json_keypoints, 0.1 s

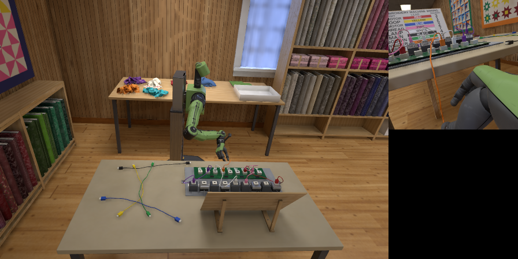R 323 -541 782, 50 -53 -68, -55 -80 22, 18, tips 15 24 125, 15 70 125, 6 43 74, -10 40 66. Base. Camera 120 -1997 1801, -3 88 -47, 100 7 6
{"arm": {"points": [262.8, -477.2, 863.9, 333.4, -526.1, 777.9, 312.3, -556.7, 786.4], "thumb": [15.0, 23.5, 124.5], "index": [15.2, 69.9, 125.5], "middle": [6.4, 43.4, 74.1], "ring": [-9.9, 39.9, 66.1]}, "base": [0.0, 0.0, 0.000]}

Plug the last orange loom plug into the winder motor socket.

{"arm": {"points": [259.6, -481.2, 849.4, 328.7, -531.8, 763.3, 305.7, -561.1, 770.4], "thumb": [14.4, 23.2, 124.5], "index": [15.1, 69.8, 125.4], "middle": [6.3, 43.2, 73.4], "ring": [-9.9, 40.4, 65.3]}}
